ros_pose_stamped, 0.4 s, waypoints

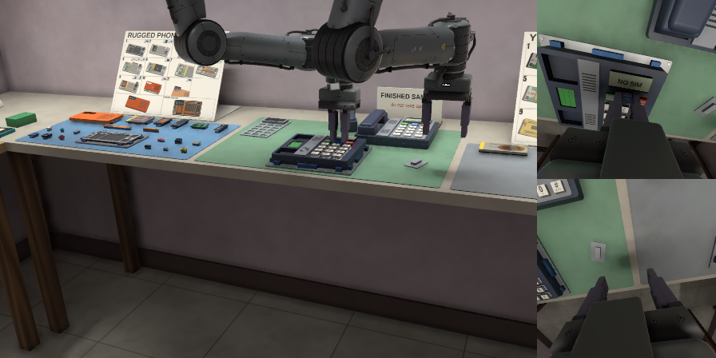R 272 -310 99, 0 0 -100, 0 -100 0, 71. L 319 -46 47, -9 0 -100, 1 -100 0, 19. Base. Camera -986 -480 494, 83 41 -38, 42 -91 -6
right_pose: {position: {x: 0.2720, y: -0.3098, z: 0.0995}, orientation: {x: -1.000, y: -0.002, z: -0.002, w: 0.002}}
right_gripper: {position: 0.0710}
left_pose: {position: {x: 0.3191, y: -0.0456, z: 0.0469}, orientation: {x: 0.999, y: 0.003, z: -0.046, w: 0.002}}
left_gripper: {position: 0.0188}
base: {forward: 0.0000, left: 0.0000, turn_left: 0.000}

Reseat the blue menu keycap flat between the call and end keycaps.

right_pose: {position: {x: 0.2719, y: -0.3095, z: 0.0995}, orientation: {x: -1.000, y: -0.002, z: -0.006, w: 0.001}}
left_pose: {position: {x: 0.3192, y: -0.0455, z: 0.0562}, orientation: {x: 0.999, y: 0.003, z: -0.045, w: -0.002}}
left_gripper: {position: 0.0140}
base: {forward: 0.0001, left: 0.0000, turn_left: 0.000}
